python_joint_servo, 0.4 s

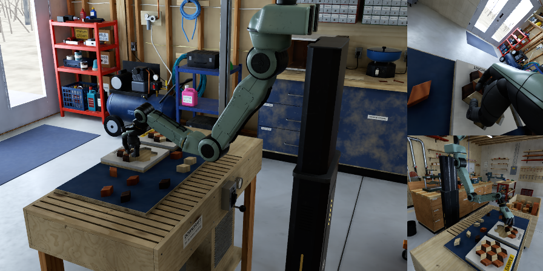R joints 6 24 87 -14 -78 23, 718 -100 61, -3 0 -100, 86 -50 -3, 13, tips 22 33 129, 23 78 131, 8 54 76, -14 52 67. Torso joints 750. Base. Camera -304 1361 827, 39 -85 -36, -91 -41 0
arm.servo_j([0.106, 0.417, 1.515, -0.253, -1.365, 0.398])
arm.gripper.move(0.013)
arm.move_thumb(0.022, 0.033, 0.129)
arm.move_index(0.023, 0.078, 0.131)
arm.move_middle(0.008, 0.054, 0.076)
arm.move_ring(-0.014, 0.052, 0.067)
torso.move(0.750)
base.move(0.000, 0.000, 0.000)

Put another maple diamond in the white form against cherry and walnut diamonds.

arm.servo_j([0.107, 0.415, 1.508, -0.252, -1.355, 0.400])
arm.gripper.move(0.000)
arm.move_thumb(0.022, 0.039, 0.126)
arm.move_index(0.024, 0.071, 0.127)
arm.move_middle(0.008, 0.053, 0.076)
base.move(0.000, 0.000, 0.001)
